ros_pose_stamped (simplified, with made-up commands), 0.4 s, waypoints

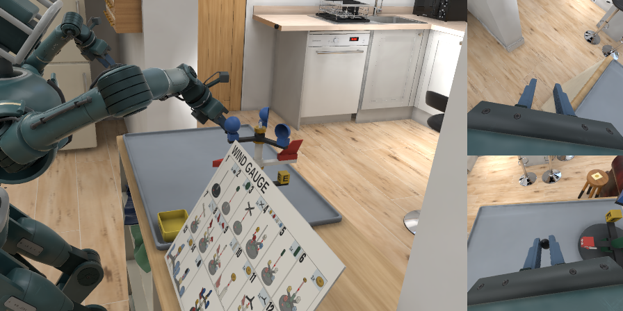R 579 -96 992, 66 16 -74, 23 -97 0, 17. L 311 448 1048, 55 38 -74, 57 -82 0, 35. Base. Camera 193 -1227 1450, 31 86 -41, 95 -32 4
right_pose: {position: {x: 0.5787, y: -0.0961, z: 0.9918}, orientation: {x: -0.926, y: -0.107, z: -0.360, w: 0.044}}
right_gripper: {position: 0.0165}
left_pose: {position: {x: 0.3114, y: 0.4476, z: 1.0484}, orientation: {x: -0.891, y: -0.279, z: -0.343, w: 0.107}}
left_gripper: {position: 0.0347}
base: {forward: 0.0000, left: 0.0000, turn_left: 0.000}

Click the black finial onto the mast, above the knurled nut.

right_pose: {position: {x: 0.5949, y: -0.2152, z: 1.0796}, orientation: {x: -0.933, y: -0.012, z: -0.360, w: 0.007}}
right_gripper: {position: 0.0000}
left_pose: {position: {x: 0.3114, y: 0.4477, z: 1.0482}, orientation: {x: -0.891, y: -0.279, z: -0.342, w: 0.107}}
base: {forward: 0.0000, left: -0.0002, turn_left: 0.000}
